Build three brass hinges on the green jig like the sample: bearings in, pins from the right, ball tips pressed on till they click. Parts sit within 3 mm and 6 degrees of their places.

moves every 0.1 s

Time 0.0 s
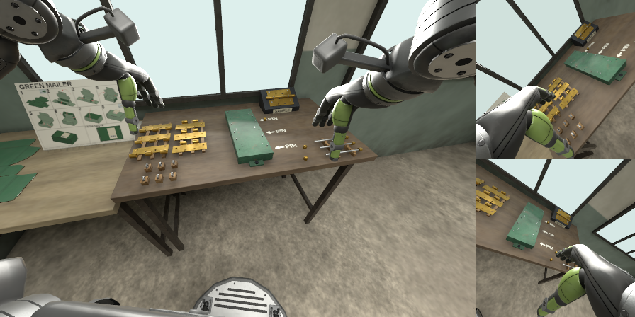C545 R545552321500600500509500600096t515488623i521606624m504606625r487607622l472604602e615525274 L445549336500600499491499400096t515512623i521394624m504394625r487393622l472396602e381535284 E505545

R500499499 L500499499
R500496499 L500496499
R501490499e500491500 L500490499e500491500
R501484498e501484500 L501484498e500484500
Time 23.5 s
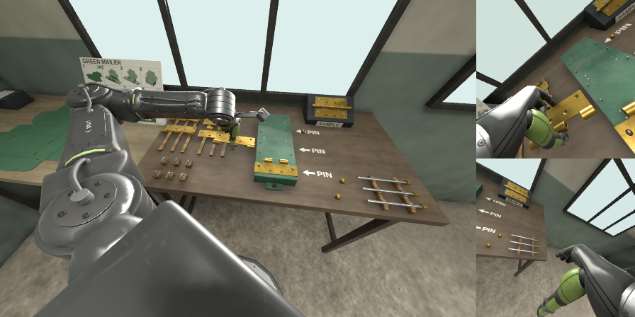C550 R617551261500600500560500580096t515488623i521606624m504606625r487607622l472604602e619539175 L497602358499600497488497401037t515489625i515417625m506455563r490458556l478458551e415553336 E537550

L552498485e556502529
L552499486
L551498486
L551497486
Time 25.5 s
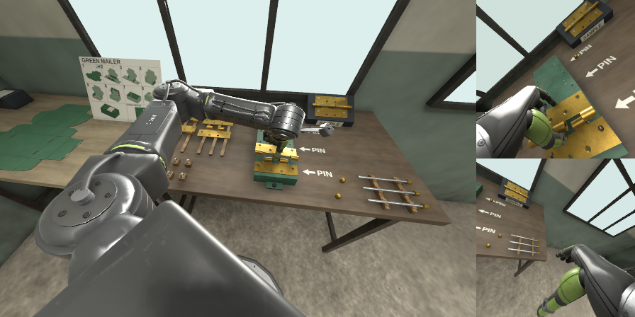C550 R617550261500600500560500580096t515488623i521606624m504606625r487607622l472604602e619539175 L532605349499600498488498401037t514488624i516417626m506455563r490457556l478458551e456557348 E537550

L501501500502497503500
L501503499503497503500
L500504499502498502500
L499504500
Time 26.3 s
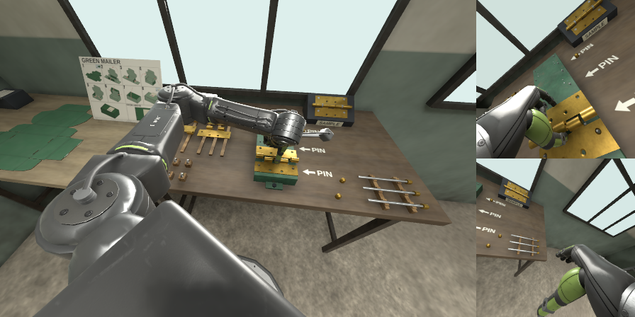C550 R617550261500600500560500580096t515488623i521606624m504606625r487607622l472604602e619539175 L533609349502600499492500400037t514488624i516417626m506455563r490457556l478458551e458559348 E537550

L497502500498500494500
L498502500498500497500t501491499i500510499
L499501500498500499500t500498500i500502500
L499500500498500500500t499502500i500499500
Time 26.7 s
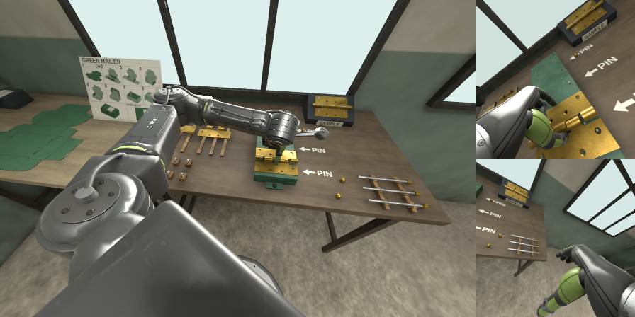C550 R617550261500600500560500580096t515488623i521606624m504606625r487607622l472604602e619539175 L533610349506600497492497400038t514489624i515416625m506455563r490457556l478458551e455560348 E537550

L499500500t499503500i500496500
Lt500507500i500494500m500500501r500500501l500500501
Lt501507500m500501505r500502504
Lt501505500m500502507r500501503l501502505
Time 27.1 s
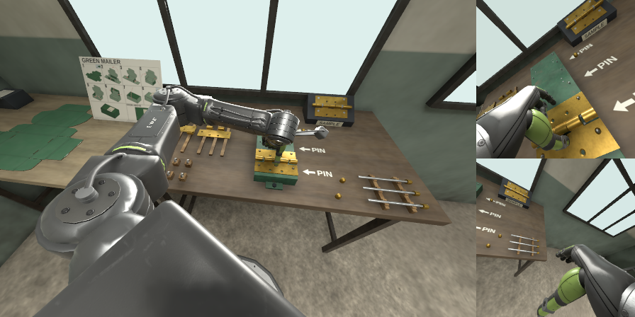C550 R617550261500600500560500580096t515488623i521606624m504606625r487607622l472604602e619539176 L533610349506600496492496400048t514496625i515410626m506456566r490458558l478459552e454560348 E537550

Lt501501500m500501507r500502506l500501503
L499499499m500500506r500501505l501503504
L499489499m500499504r500500504l501502503
L498476500t500503500i499497500r500500502l501501503
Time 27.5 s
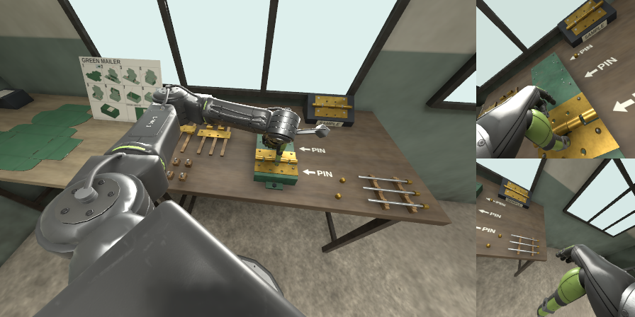C550 R617550261500600500560500580096t515488623i521606624m504606625r487607622l472604602e619539176 L533608349506600496492496400048t515497625i515410626m506457573r490459564l479462557e454560348 E537550

L492472505501505501500t500513499i499487499m500500501r500500502
L484476511503511503500i500488499m500500501
L478486516505515503500r500500502l500500501e467488497
L476495517505517503500
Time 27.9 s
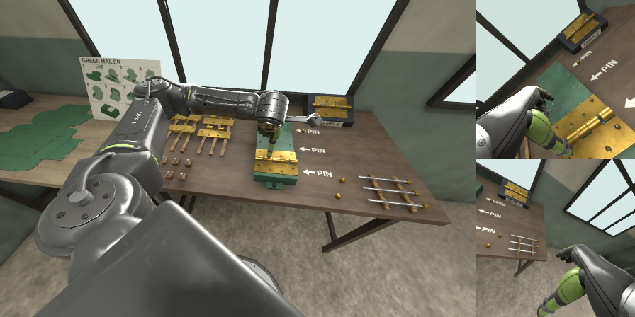C550 R617550261500600500560500580096t515488623i521606624m504606625r487607622l472604602e619539176 L526600354501600500475501403067t515509624i515398625m506456574r490460566l479461559e446555348 E537550

L475499518505518503500i500499500
L475500518505518503500
L476501518505517504500
L476501518505517504500
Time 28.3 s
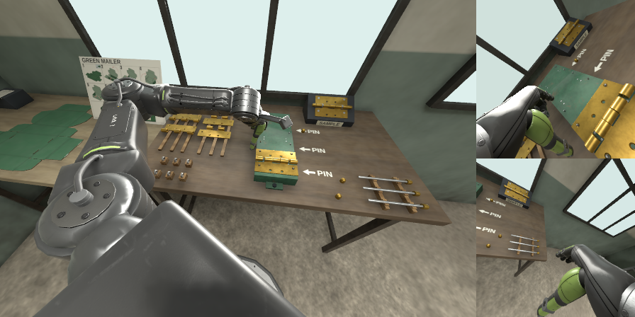C550 R617550261500600500560500580096t515488623i521606624m504606625r487607622l472604602e619539176 L516600362497600508450505413068t515510624i515397625m506456574r490460566l479462559e430554343 E537550

L475500518506518503500
L475500517506518503500
L475500517505518503500
L475500518505518503500
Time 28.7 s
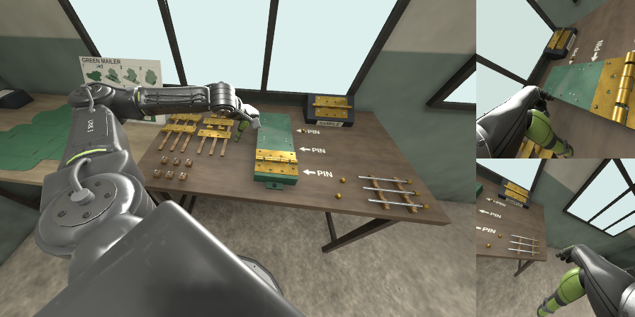C550 R617550261500600500560500580096t515488623i521606624m504606625r487607622l472604602e619539176 L505601371495599516429508430068t515510624i515397625m506456574r490460566l479462559e416554336 E537550

L476500518505517503500
L476501517505517504500
L475501518506518504500
L475501518506518504500
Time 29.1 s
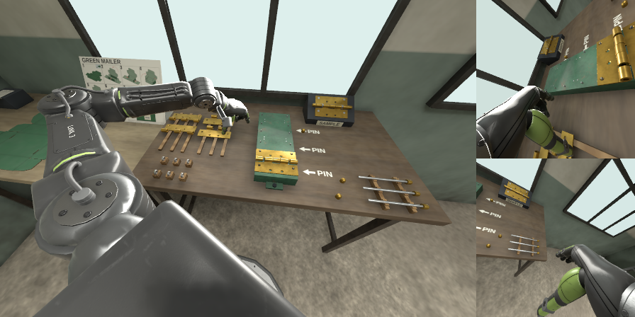C550 R617550261500600500560500580096t515488623i521606624m504606625r487607622l472604602e619539176 L495601379496597525413508452068t515510624i515397625m506456574r490460566l479462559e406553329 E537550

L475500517505518503500
L476500517505518503500
L476500518506518504500
L476501518506518504500
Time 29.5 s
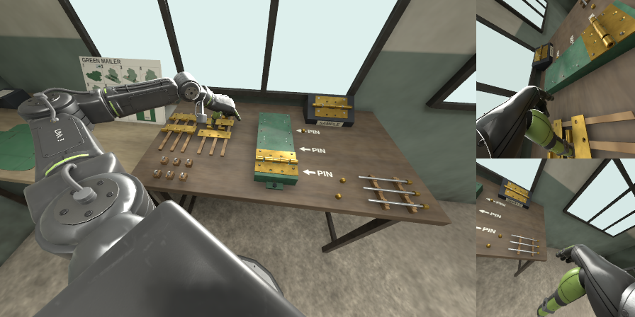C550 R617550261500600500560500580096t515488623i521606624m504606625r487607622l472604602e619539176 L485602387498594533403506477068t515510624i515397625m506456574r490460566l479462559e401552324 E537550

L475501518505518504500
L475501518505518504500
L476504517506518503500
L477511516505517503500
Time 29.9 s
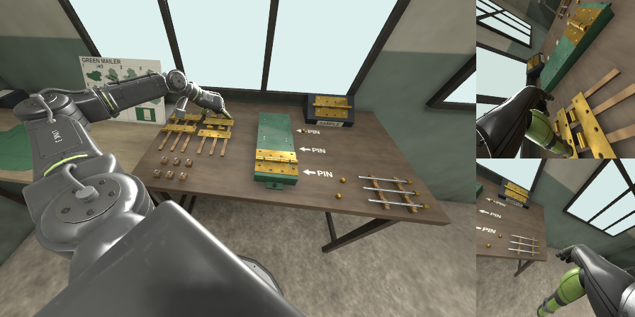C550 R617550261500600500560500580096t515488623i521606624m504606625r487607622l472604602e619539176 L474604395504592540400503503068t515510624i515397625m506456574r490460566l479462559e400552323 E537550

L484518511504512503500
L493522505502506502500
L498517501501502501500
hold
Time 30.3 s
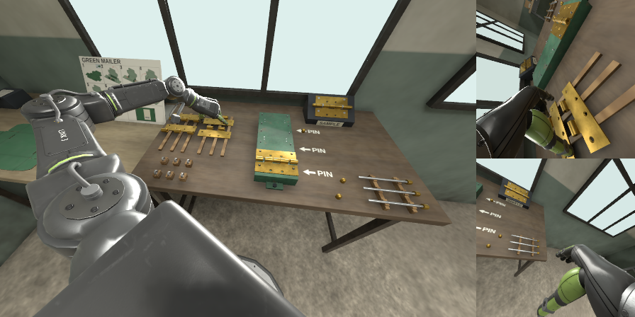C550 R617550261500600500560500580096t515488623i521606624m504606625r487607622l472604602e619539175 L471611397505591542401500512068t515510624i515397625m506456574r490460566l479462559e401553324 E537550

hold
hold
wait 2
L501499499
L502499499
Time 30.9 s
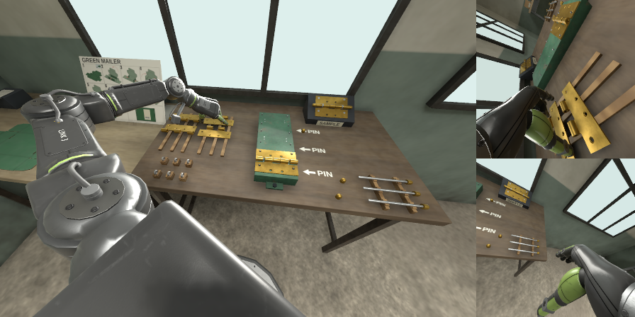C550 R617550261500600500560500580096t515488623i521606624m504606625r487607622l472604602e619539176 L471611397505591542401500512068t515510624i515397625m506456574r490460566l479462559e401553324 E537550

hold
hold
hold
L500507499500501500500
L500514499
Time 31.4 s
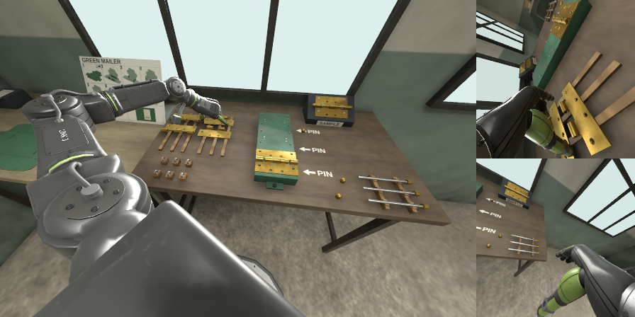C550 R617550261500600500560500580096t515488623i521606624m504606625r487607622l472604602e619539176 L471612397505591542401500512068t515510624i515397625m506456574r490460566l479462559e402554325 E537550

L500517499500501500500
L499515500
L499508500
L500502499
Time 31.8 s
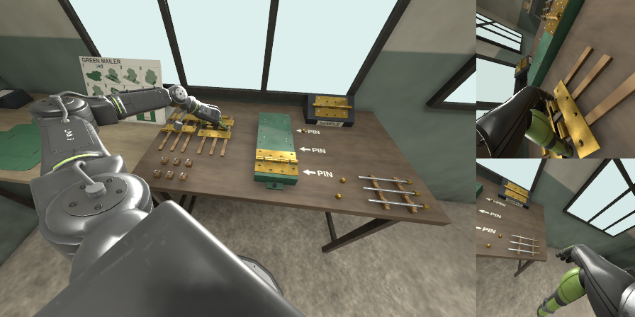C550 R617550261500600500560500580096t515488623i521606624m504606625r487607622l472604602e619539175 L471619397505591542401500513068t515510624i515397625m506456574r490460566l479462559e402555325 E537550

hold
Lt500492501i500505501
hold
Li500505500
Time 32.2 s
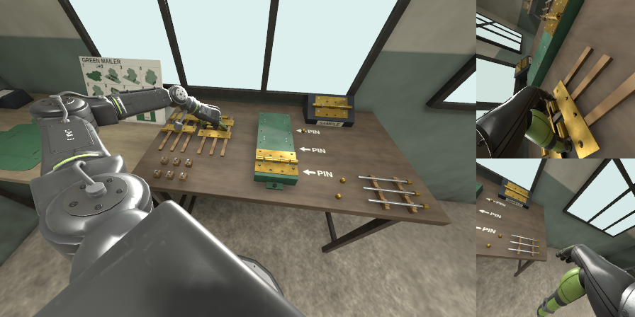C550 R617550261500600500560500580096t515488623i521606624m504606625r487607622l472604602e619539176 L471619397506591542401500513058t515503625i515401626m506456574r490460566l479462559e402555325 E537550

Lt500496500i500505500
Lt500496500i500499500
Lt500496500i500498500
Lt500495501i500508501r500500499
Lt501483501i501522501m500500497r500500497l500499498
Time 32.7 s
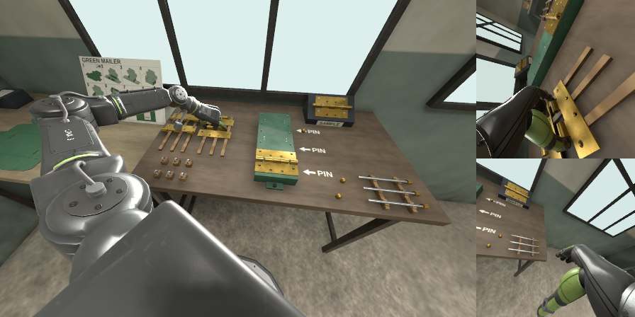C550 R617550261500600500560500580096t515488623i521606624m504606625r487607622l472604602e619539176 L471619397506591542401500513054t515499625i515403625m506456574r490460566l479462559e402555325 E537550

Lt501471499i501533500l501500497
Lt502466497i502533498m500500497r500500497l501499497
Lt502465497m500500497r500500497l501499497
Lt501465497m500500497
